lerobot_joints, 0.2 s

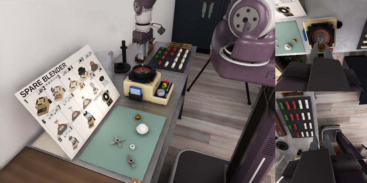R joints 62 14 21 116 0 29 21, 212 -473 312, 0 0 -100, -99 -12 0, 22. L joints -31 31 49 59 0 42 15, 446 -40 215, -1 1 -100, -27 -96 0, 22. Torso joints 826. Base. Camera 156 784 632, 29 -76 -58, -93 -35 -1
{"right_j1.pos": 61.9, "right_j2.pos": 13.7, "right_j3.pos": 20.7, "right_j4.pos": 116.1, "right_j5.pos": 0.0, "right_j6.pos": 29.1, "right_j7.pos": 21.0, "right_grip.pos": 24, "left_j1.pos": -30.7, "left_j2.pos": 30.9, "left_j3.pos": 49.0, "left_j4.pos": 58.8, "left_j5.pos": -0.1, "left_j6.pos": 41.6, "left_j7.pos": 15.0, "left_grip.pos": 23, "t1.pos": 826.3, "forward.pos": 0.0, "left.pos": 0.0, "turn_left.pos": 0.0}

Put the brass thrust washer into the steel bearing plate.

{"right_j1.pos": 61.9, "right_j2.pos": 13.8, "right_j3.pos": 20.7, "right_j4.pos": 116.0, "right_j5.pos": 0.0, "right_j6.pos": 29.2, "right_j7.pos": 21.0, "right_grip.pos": 24, "left_j1.pos": -30.7, "left_j2.pos": 31.8, "left_j3.pos": 49.1, "left_j4.pos": 58.5, "left_j5.pos": -0.2, "left_j6.pos": 41.0, "left_j7.pos": 15.0, "left_grip.pos": 0, "t1.pos": 826.3, "forward.pos": 0.0, "left.pos": 0.1, "turn_left.pos": 0.0}
